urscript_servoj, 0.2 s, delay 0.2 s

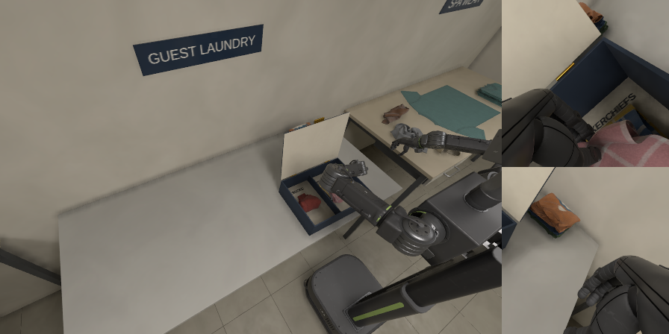R joints 115 90 -123 133 53 -57 54, 437 -329 252, 5 0 -100, 100 0 5, 34, tips 13 16 105, 18 62 106, 4 62 105, -10 63 102, -23 65 92. L joints 82 10 -115 92 45 -66 101, 507 -34 95, -8 0 -100, -100 0 8, 0, tips 12 -30 104, 18 -44 106, 4 -41 106, -10 -39 103, -23 -39 92. Torso joints 803. Base. Camera 66 808 1116, 55 -33 -77, -46 -88 5
servoj([2.0021, 1.5752, -2.1481, 2.3211, 0.9223, -0.9898, 0.9426]) # right
rq_move(148) # right
set_thumb([0.013, 0.016, 0.105]) # right
set_index([0.018, 0.062, 0.106]) # right
set_middle([0.004, 0.062, 0.105]) # right
set_ring([-0.010, 0.063, 0.102]) # right
set_little([-0.023, 0.065, 0.092]) # right
servoj([1.4381, 0.1761, -2.0039, 1.6013, 0.7823, -1.1536, 1.7613]) # left
rq_move(255) # left
set_thumb([0.012, -0.030, 0.104]) # left
set_index([0.018, -0.044, 0.106]) # left
set_middle([0.004, -0.041, 0.106]) # left
set_ring([-0.010, -0.039, 0.103]) # left
set_little([-0.023, -0.039, 0.092]) # left
set_torso([0.803])
set_base([0.000, 0.000, 0.0000])

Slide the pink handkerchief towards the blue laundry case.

set_thumb([0.012, 0.015, 0.105]) # right
set_index([0.019, 0.063, 0.105]) # right
set_little([-0.023, 0.064, 0.092]) # right
servoj([1.5242, 0.1969, -2.0118, 1.8000, 0.6834, -1.2992, 1.9074]) # left
set_thumb([0.014, -0.042, 0.100]) # left
set_index([0.017, -0.037, 0.103]) # left
set_middle([0.004, -0.038, 0.104]) # left
set_ring([-0.010, -0.039, 0.102]) # left
